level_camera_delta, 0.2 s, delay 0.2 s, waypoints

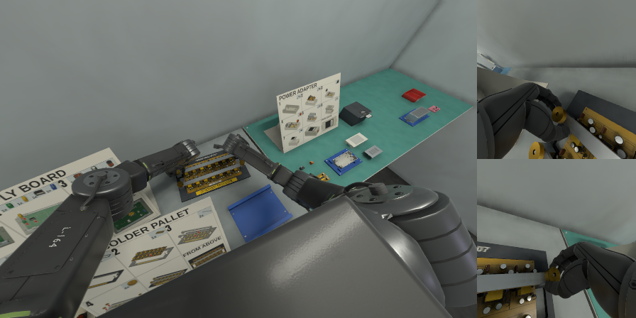R -6 654 491, 0 100 0, 27 0 96, 19, tips 13 22 105, 20 55 105, 4 53 105, -8 34 48, -18 34 43. L -285 653 372, 0 100 0, 100 0 1, 34, tips 13 -16 105, 20 -62 105, 6 -62 105, -8 -34 55, -18 -33 50. Base. Camera 1499, 0 83 56, 100 0 0

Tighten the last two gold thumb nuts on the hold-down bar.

R500501501500501500501t500499500i500501500m500501500r500500500l500500500 L496500500500501500494t500495500i500504500m500504500r500500500l500500500 B500500500
